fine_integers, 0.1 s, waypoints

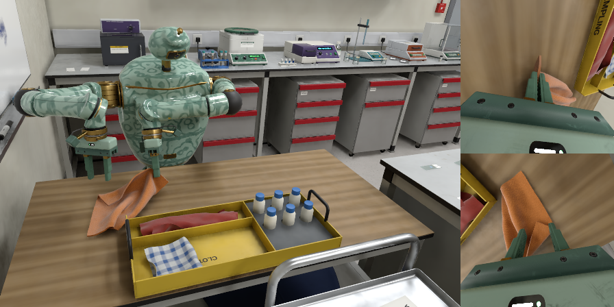R 568 -295 922, 13 -3 -99, -50 -86 -4, 46. L 512 -114 870, 37 0 -93, 90 -24 36, 3. Base. Camera 1543 -262 1462, -83 34 -44, 35 93 5
56786,-29533,92180,-30181,8220,-2154,4576,51163,-11397,87023,22609,17779,4360,306,0,0,0

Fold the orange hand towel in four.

56204,-28836,91126,-29684,10141,-1591,4576,51198,-11393,86993,22621,17783,4347,351,-59,73,-1
